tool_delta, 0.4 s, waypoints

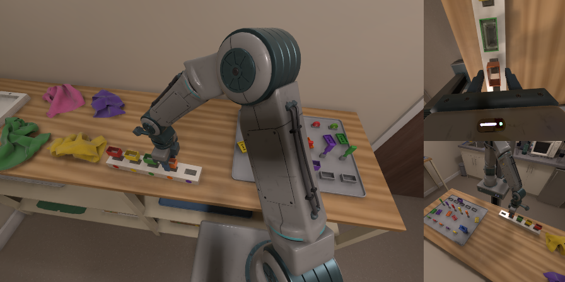R -156 630 388, -1 100 -1, 22 1 98, 48. Base. Camera 1573, 0 79 61, 100 0 0

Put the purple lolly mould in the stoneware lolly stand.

R474505462500500500500 B500500500
